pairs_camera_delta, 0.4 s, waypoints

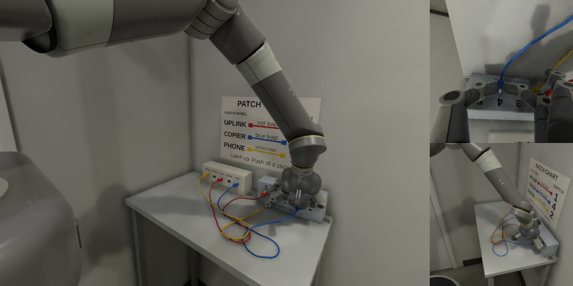R 283 216 675, 16 80 58, -87 -16 46, 7, tips 0 -17 159, 30 96 176, 0 13 162, -30 95 176. Camera 421, 1 -97 -23

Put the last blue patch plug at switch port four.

position x=+1 y=+0 z=+2 rotation rx=+0.2 ry=+0.4 rz=-0.1 grip=-7 thumb thumb_x=+0 thumb_y=-1 thumb_z=-2 index index_x=+0 index_y=+21 index_z=-13 middle middle_x=+0 middle_y=+1 middle_z=-3 ring ring_x=+0 ring_y=+16 ring_z=-9
